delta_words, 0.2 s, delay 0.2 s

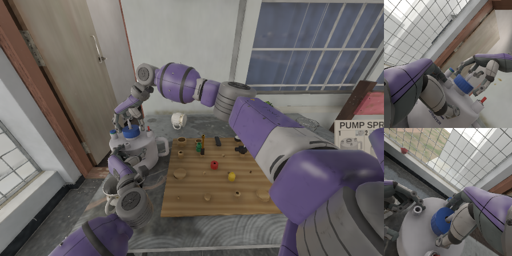R -244 269 450, 1 100 0, -100 1 -7, 70, tips 15 4 125, 24 89 125, 6 89 126, -10 41 66. L -217 311 375, 7 13 99, 98 20 -10, 41, tips 15 -8 125, 15 -85 125, 6 -44 75, -10 -40 66. Base. Head -48 31. Camera 444, 0 51 86, 100 0 0

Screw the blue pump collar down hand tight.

R down 1 away 1 ccw 30 open 1t500499500i500500500m500500500r500500500 L down 2 tipaway 0 close 2t500500500i499504500m500500500r500500500 B500500500 E500500
